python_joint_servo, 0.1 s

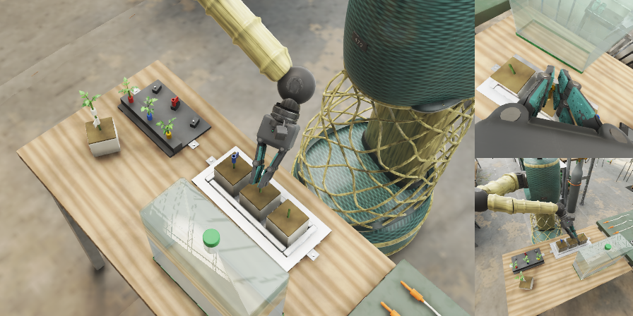R joints 107 17 69 128 41 64 98, 608 192 142, 63 41 -66, 54 -84 0, 10. Torso joints 587. Camera 973 752 1248, -26 -48 -84, -87 49 -1
arm.servo_j([1.874, 0.294, 1.207, 2.230, 0.708, 1.112, 1.706])
arm.gripper.move(0.010)
torso.move(0.587)

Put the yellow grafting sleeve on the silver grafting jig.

arm.servo_j([1.866, 0.292, 1.201, 2.229, 0.695, 1.113, 1.709])
arm.gripper.move(0.000)
